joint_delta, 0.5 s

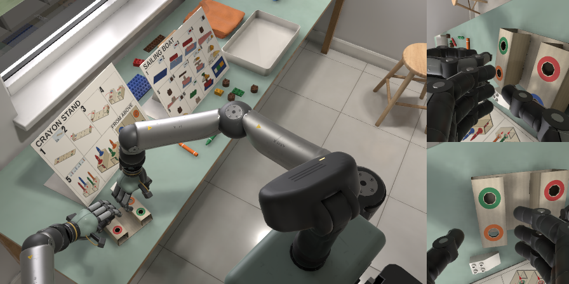R joints 92 0 -109 56 -68 15 61, 621 34 101, 0 13 -99, 2 99 13, 56, tips 0 -48 145, 23 26 146, 0 26 147, -23 27 147. L joints 70 45 -90 75 -37 38 43, 619 120 110, 6 -85 -53, -5 52 -85, 7, tips 0 13 145, 23 -11 147, 0 -11 147, -23 -11 147. Torso joints 710. Base. Camera -32 379 1336, 41 -45 -79, -71 -71 3

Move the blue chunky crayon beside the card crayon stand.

R500500490504510504506499i500500499m500500500r500500500 L502500489500512502504499t500500500i500500500m500500500r500500500 T525 B500500500
